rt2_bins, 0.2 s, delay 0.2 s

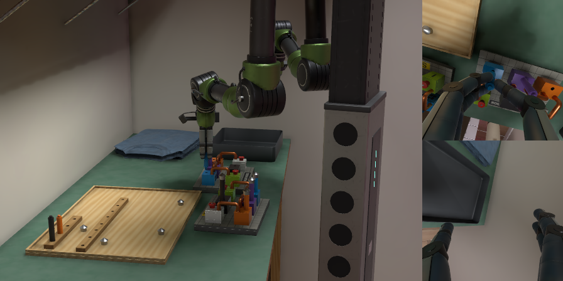R 320 -512 1094, 48 -57 -67, 43 -51 74, 126, tips 0 -75 146, 12 74 147, -12 74 147. L 357 -58 936, -2 5 -100, 42 -90 -6, 2, tips 0 10 145, 12 -8 146, -12 -11 147. Base. Camera -454 1718 1481, 39 -88 -25, -91 -41 0

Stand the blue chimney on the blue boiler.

0 128 128 128 128 128 128 0 128 128 128 128 128 128 128 128 128 128 128 128 128 128 128 255 128 128 128 128 128 128 128 128 128 128 128 128
